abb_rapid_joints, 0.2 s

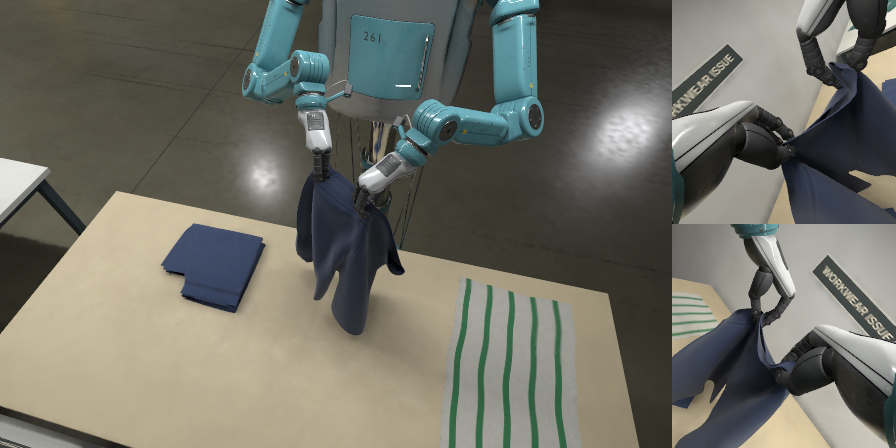R joints 25 20 -36 125 12 -87 28, 439 -87 1344, 19 6 -98, 93 31 20, 0, tips 15 45 121, 16 58 125, 4 58 125. L joints 42 19 -44 99 36 -67 10, 509 27 1333, 15 -13 -98, -74 64 -20, 0, tips 18 -43 123, 27 -55 125, 5 -52 124. Torso joints 710. Base. Camera 1018 78 1951, -59 -13 -80, -23 97 1
T_ROB_R: MoveAbsJ [25.2,19.7,-36.0,124.9,12.4,-87.0,28.3], vmax, fine, tool0;
T_ROB_R: g_MoveTo 0.0;
T_ROB_R: Set_thumb [15.1,45.3,120.9];
T_ROB_R: Set_index [16.4,58.2,124.7];
T_ROB_R: Set_middle [4.3,58.2,124.9];
T_ROB_L: MoveAbsJ [41.6,18.9,-44.1,99.1,36.3,-66.8,9.6], vmax, fine, tool0;
T_ROB_L: g_MoveTo 0.0;
T_ROB_L: Set_thumb [18.3,-43.4,122.9];
T_ROB_L: Set_index [27.2,-54.9,125.3];
T_ROB_L: Set_middle [4.8,-51.5,123.8];
Set_torso [709.9];
Set_base [0.0,0.0,0.0];

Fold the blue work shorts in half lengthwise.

T_ROB_R: MoveAbsJ [24.9,22.8,-34.2,124.7,18.5,-82.2,23.8], vmax, fine, tool0;
T_ROB_R: Set_thumb [18.2,66.1,110.4];
T_ROB_R: Set_index [19.4,38.0,115.8];
T_ROB_R: Set_middle [4.8,48.6,119.9];
T_ROB_L: MoveAbsJ [38.9,19.1,-43.8,103.3,30.7,-68.3,15.1], vmax, fine, tool0;
T_ROB_L: Set_thumb [19.1,-70.4,108.7];
T_ROB_L: Set_index [19.3,-36.3,115.9];
T_ROB_L: Set_middle [5.0,-44.8,120.4];
Set_base [0.0,0.1,0.0];
